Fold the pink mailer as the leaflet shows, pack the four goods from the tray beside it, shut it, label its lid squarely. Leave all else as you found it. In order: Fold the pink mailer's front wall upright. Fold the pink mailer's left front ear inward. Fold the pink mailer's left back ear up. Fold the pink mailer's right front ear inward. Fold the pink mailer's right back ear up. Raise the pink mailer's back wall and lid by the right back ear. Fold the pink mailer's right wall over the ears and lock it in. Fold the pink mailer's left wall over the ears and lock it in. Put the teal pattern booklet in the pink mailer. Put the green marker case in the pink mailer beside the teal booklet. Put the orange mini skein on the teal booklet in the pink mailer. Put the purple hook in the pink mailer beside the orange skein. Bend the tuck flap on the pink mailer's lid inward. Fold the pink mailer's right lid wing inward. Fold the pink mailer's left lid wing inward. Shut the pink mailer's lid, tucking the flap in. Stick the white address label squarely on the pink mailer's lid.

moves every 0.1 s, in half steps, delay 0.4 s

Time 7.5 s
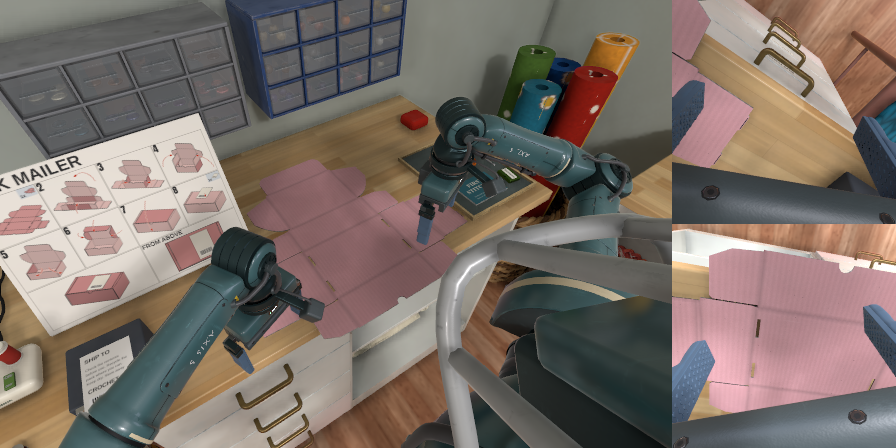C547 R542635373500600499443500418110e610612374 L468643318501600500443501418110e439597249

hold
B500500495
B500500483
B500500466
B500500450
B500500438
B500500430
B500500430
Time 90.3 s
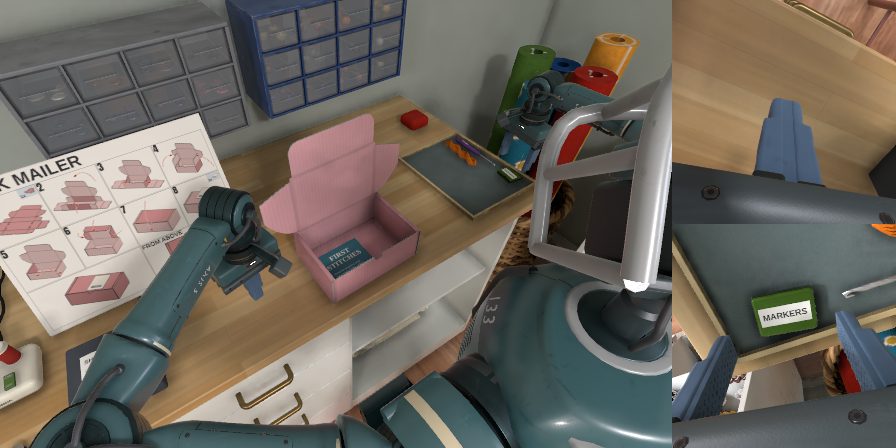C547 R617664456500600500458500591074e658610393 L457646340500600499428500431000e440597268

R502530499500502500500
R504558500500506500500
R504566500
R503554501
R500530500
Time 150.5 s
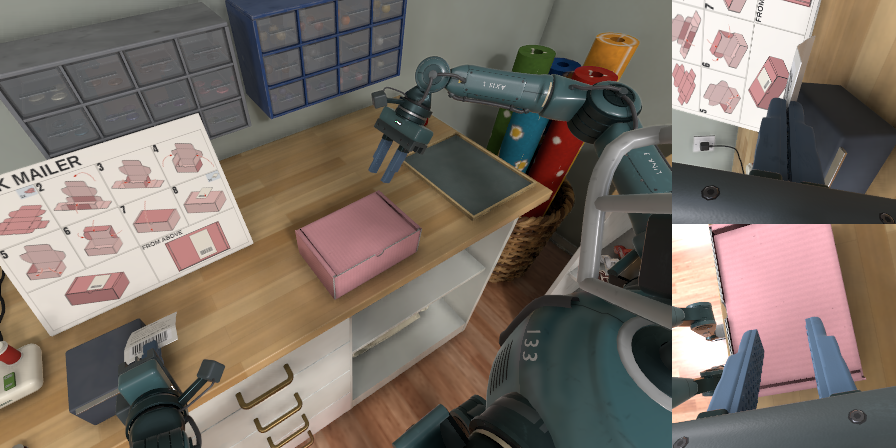C547 R516628400457585469445503584033e611589394 L423640319452538579519592467000e470631205

L588496604499498496500e450420645
L594496597e468430649
L600494591503498501500e483442654
L606496582505498502500e497460651
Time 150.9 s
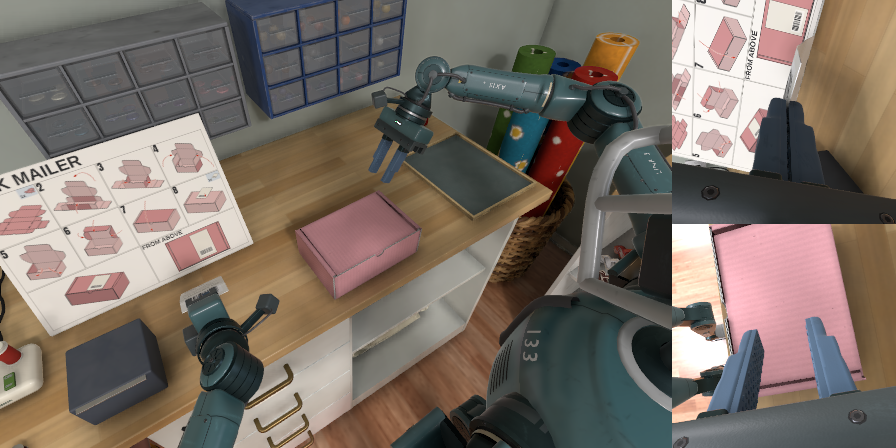C547 R516628401457585469445503584033e611589394 L440639341452543576522590463000e453607226

L612498576508500504500e512472651
L616498570509500507500e528482654
L622498563512500508500e543492655
L625498555514500510500e556502650
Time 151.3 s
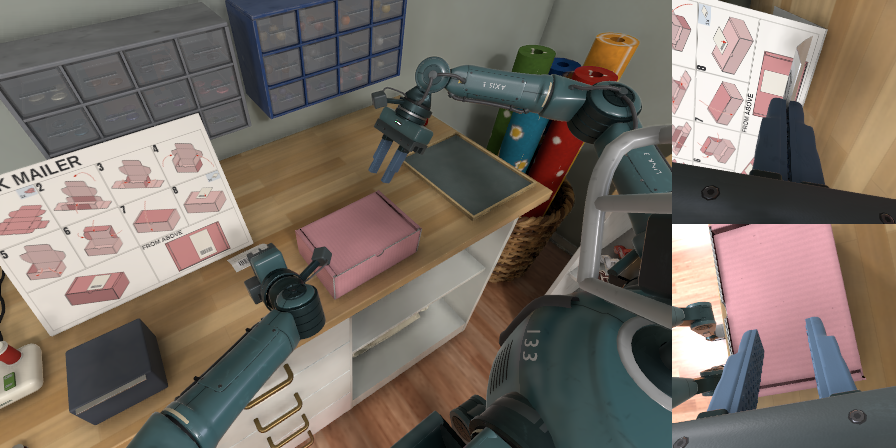C547 R516628401457585469445503584033e611589394 L461639360451542576523591465000e449595258

L625498549517502511500e572510642
L626500547517502511500e596496637
L622498546517500511500e620468626
L599498537514500510500e619456594
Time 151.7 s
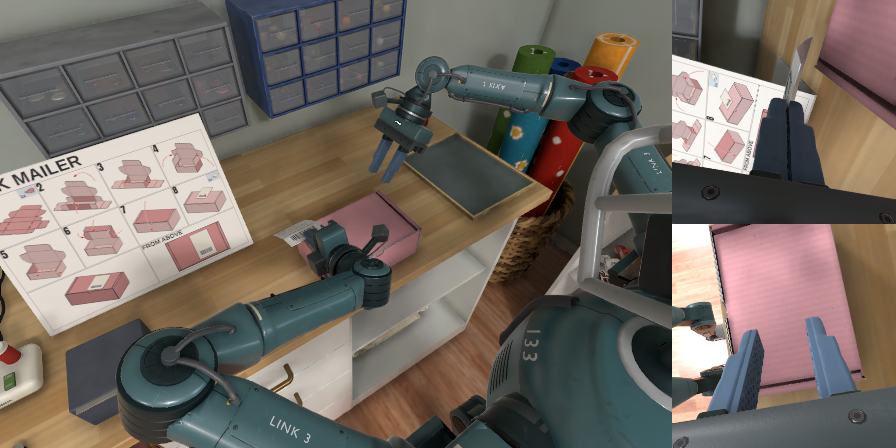C547 R516628401457585469445503584033e611589394 L486639374448533579519594472000e457592290

L571498525509500507500e597462560
L534500511e553478527
L510500505503500501500
hold
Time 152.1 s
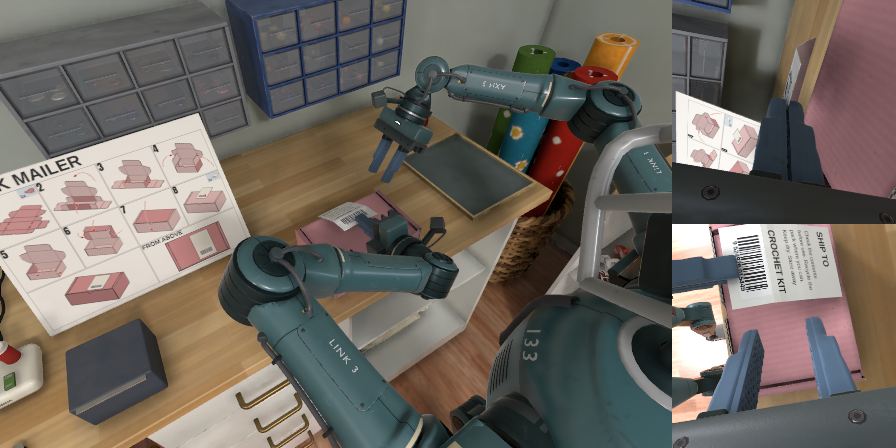C547 R516628401457585469445503584033e611589394 L510638383447520582512598484000e480588315

hold
hold
hold
L501498497
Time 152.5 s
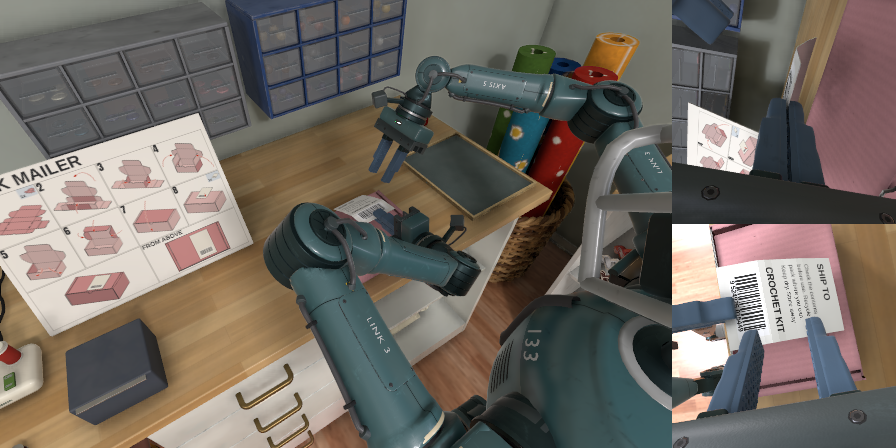C547 R516628400457585469445503584033e611589394 L514639384446517582510599486000e487586319

hold
hold
hold
R487512500501500497500 L504518500e516498509
R474524499 L509536501e532500518
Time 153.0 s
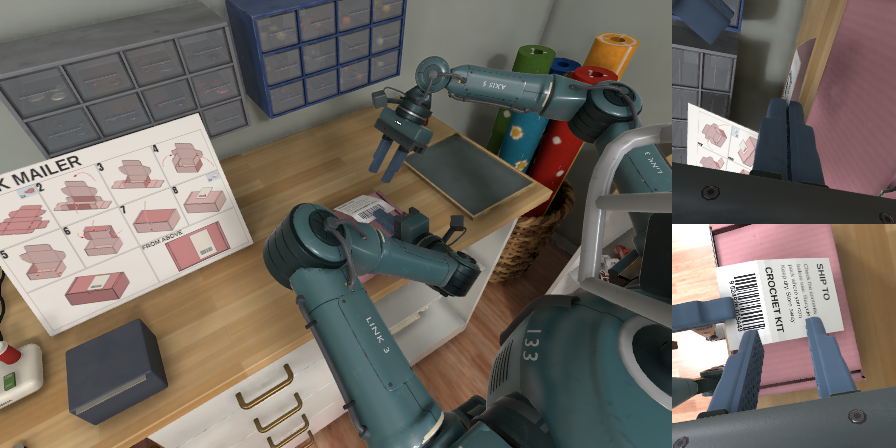C547 R516628401457585469445503584033e611589394 L515638384446517582510599486000e487585319

R463544497503498497500 L511544500e529514521
R458558496503500497500 L509542496e520520518
R461568493 L506540493e510526515
R470568494 L504534494
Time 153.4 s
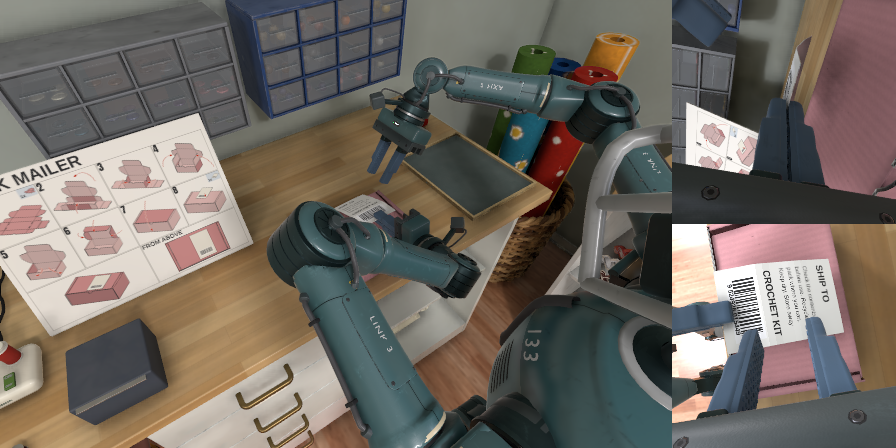C547 R513631400458585469445503584033e608590394 L516642384446517582510599486000e490585321

R482556496 L504530494
R488540496500500500500 L505526496
R493518498 L501516497
R497508499
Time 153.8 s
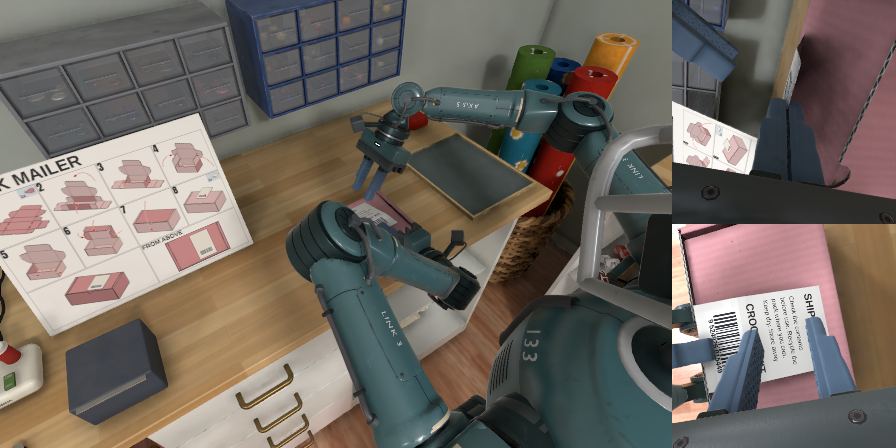C547 R506644399459586470445503584033e600595394 L517650383446517582510599486000e493590324

hold
hold
R500524500 L500494500500500500510
R497548499 L501490502500500500509
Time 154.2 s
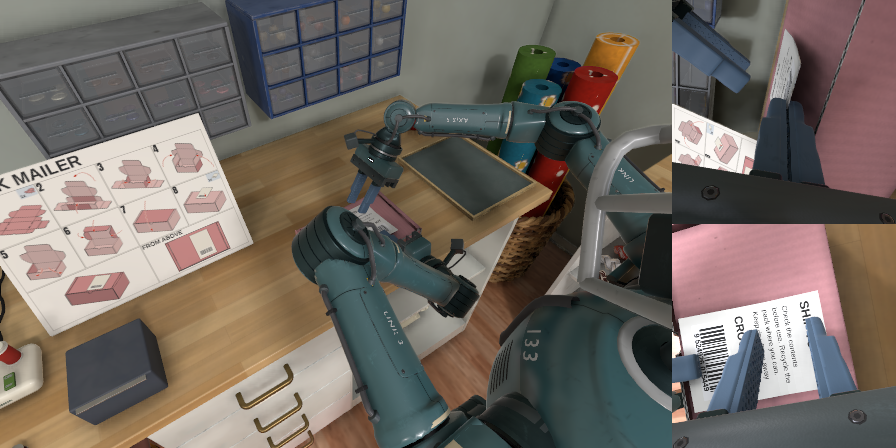C547 R504649399459586470445503583033e599598394 L517654383446517582510599486000e494593325

R498552501
R500536500 L501498497
R500516500 L511496483e516484503
R502512499501500497500 L522492466e529470504
R501494497 L527478458e528470500
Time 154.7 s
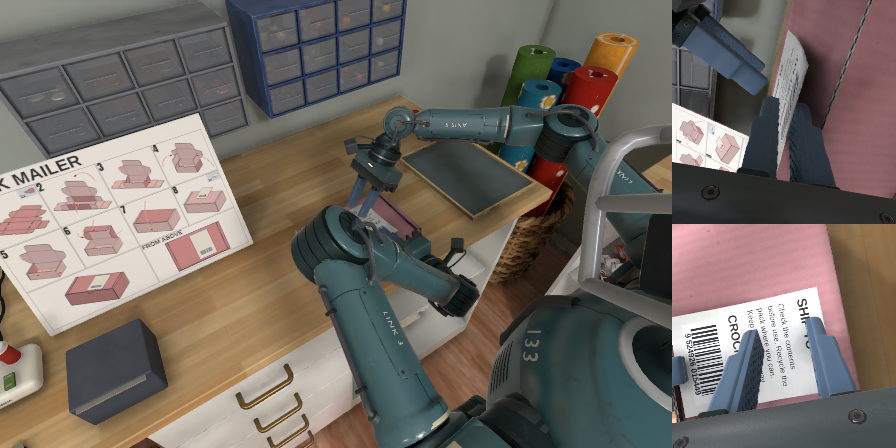C547 R504656399459587470445503583033e598602394 L518652383446517582510599486008e494592325

R504476494 L527464458e524462495
R514472475 L523456464e526452490
R529478457 L519456471e519456489
R539492445 L511474485e508476493
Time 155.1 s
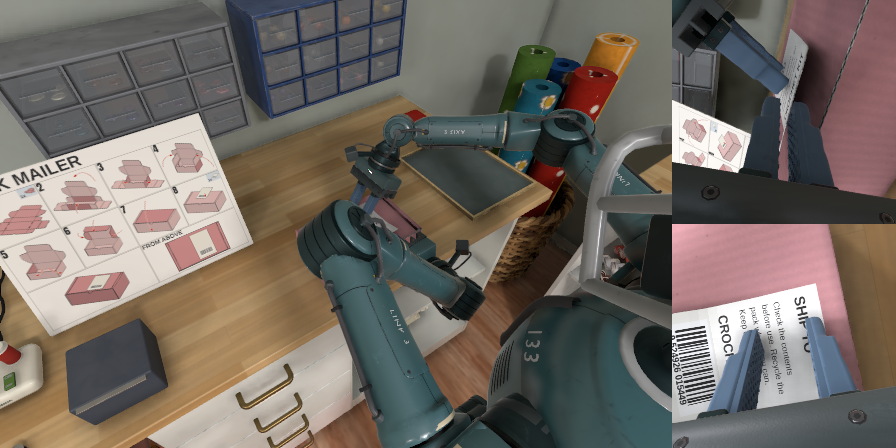C547 R504657399459586471445502584033e599602394 L521651378446517583510599486008e498588325

R537498445 L502490495
R526516460
R513528482
R504532494
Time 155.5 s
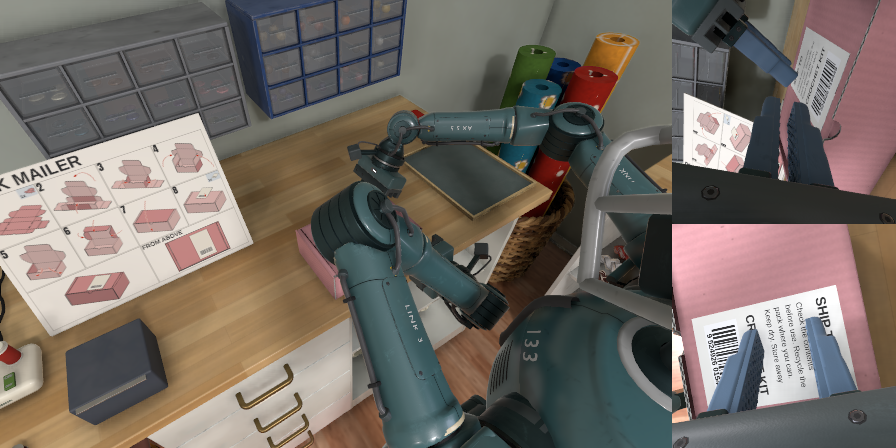C547 R508653393460587471445502584033e605597395 L525642371446517583510599486008e502580323

R502526499
R500516500
hold
hold
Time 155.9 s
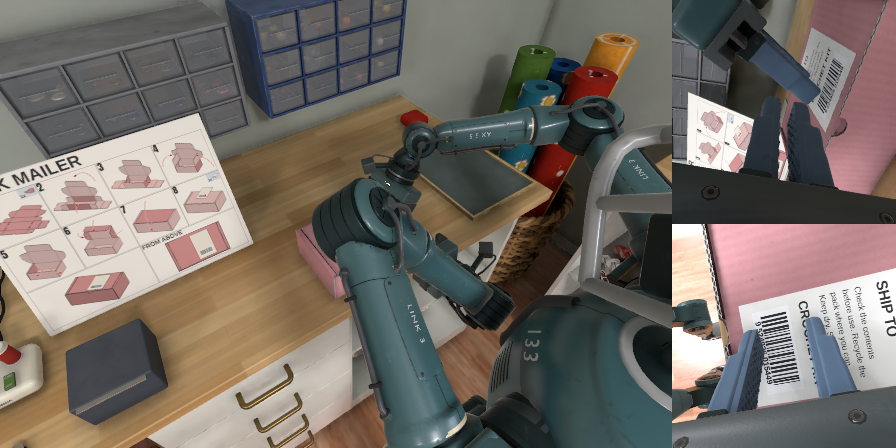C547 R513656386460587471445503584033e609598396 L525642371446517582510599486008e502580323

hold
hold
L499502503
hold
hold
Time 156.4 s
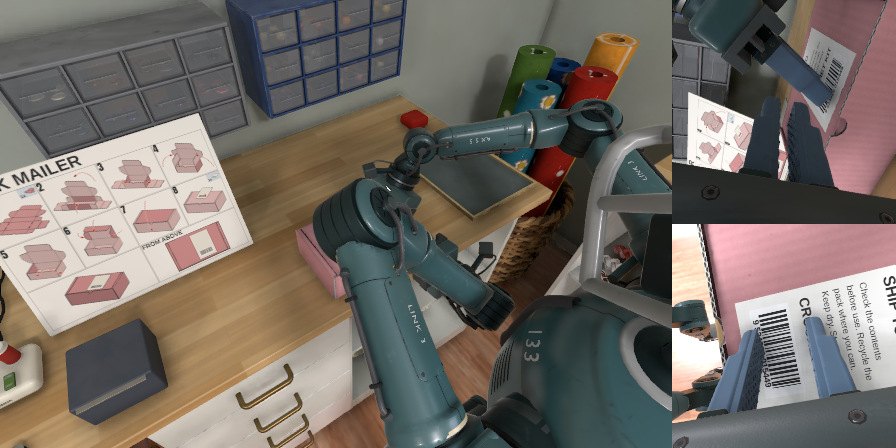C547 R513658386459586471445501584032e610598396 L525642371446517582510599486008e502580323

L499500503
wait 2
R500486500 L498490501500500500540e502486493
R503458501499500496540e500474494 L497478497500500500540e503472486
R507418512498500501540e508460493 L496464495500500500540e499462479
R514398527499500503537 L496454491500500500540e500452472
R521394545499500503500 L495452493e504446466
R525404555497500503500 L495456493e501454468
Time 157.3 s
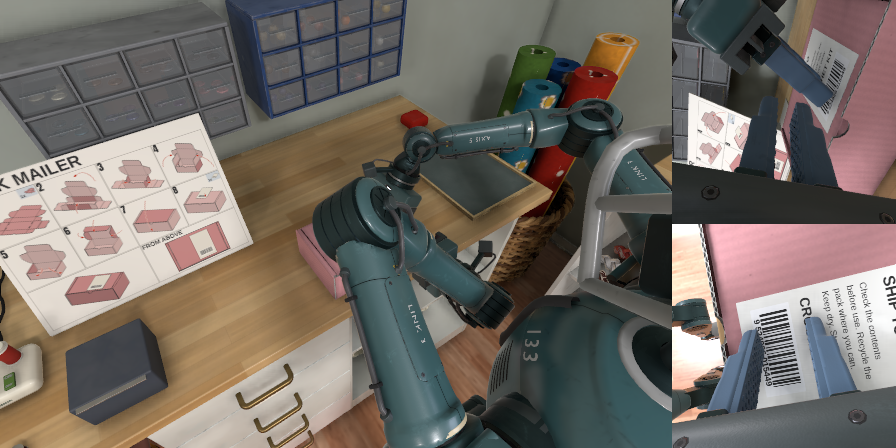C547 R513654386460587471445503584038e610596396 L525640371446517582510599486021e502577322

R521424550 L496464495e495470474
R516446537 L497474497
R508474516 L499488498
R502492506
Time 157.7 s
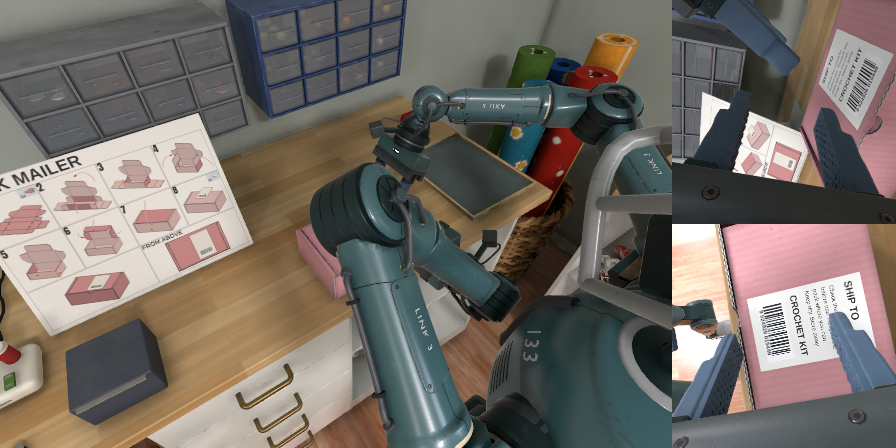C547 R517633394458586470445503584074e613589394 L524631369446517583510599486057e502567315

hold
hold
hold
hold
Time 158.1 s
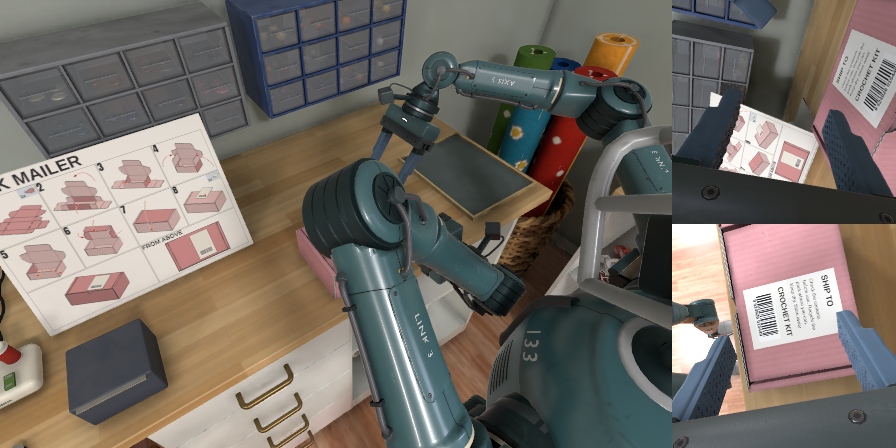C547 R519626399457585469445503584075e614587394 L524627369446517583510599486061e501565313

hold
R500502500
hold
hold
